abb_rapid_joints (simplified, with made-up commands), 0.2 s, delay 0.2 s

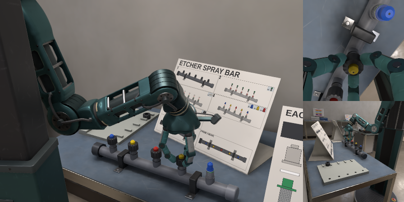R joints 94 9 106 35 -94 125, 119 -372 93, -1 0 -100, -87 49 1, 26, tips 0 -21 152, 18 10 152, -19 11 152. Torso joints 744. Base. Camera -610 -416 556, 92 15 -37, 14 -99 -6
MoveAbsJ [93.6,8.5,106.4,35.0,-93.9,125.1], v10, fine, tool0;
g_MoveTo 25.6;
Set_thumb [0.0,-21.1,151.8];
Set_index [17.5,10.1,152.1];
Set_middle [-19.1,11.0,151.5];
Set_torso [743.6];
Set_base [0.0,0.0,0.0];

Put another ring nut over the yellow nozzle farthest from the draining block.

MoveAbsJ [88.4,3.7,112.3,15.4,-79.3,157.8], v400, fine, tool0;
g_MoveTo 10.5;
Set_thumb [0.0,-6.1,144.8];
Set_index [-0.5,-1.9,141.0];
Set_middle [-1.0,-1.0,141.5];
Set_base [0.1,0.1,0.0];
